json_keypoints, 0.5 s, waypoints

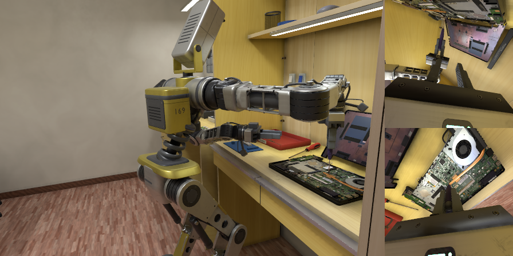R 308 -453 126, 0 -1 -100, -81 -58 0, 13. L 260 -273 140, 46 -89 0, 89 46 0, 36. Base. Camera -572 -837 399, 58 78 -22, 80 -60 -5
{"right": {"points": [307.4, -452.3, 246.2, 321.5, -443.4, 126.2, 294.4, -462.9, 126.3]}, "left": {"points": [205.3, -166.6, 139.9, 285.1, -260.6, 140.1, 235.3, -286.2, 140.1]}, "base": [0.0, 0.0, 0.000]}

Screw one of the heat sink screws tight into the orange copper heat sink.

{"right": {"points": [304.3, -453.5, 242.2, 313.3, -459.2, 122.2, 296.2, -448.2, 122.1]}, "left": {"points": [205.5, -167.4, 139.4, 285.3, -261.4, 139.5, 235.5, -287.0, 139.4]}, "base": [0.2, 0.0, 0.000]}
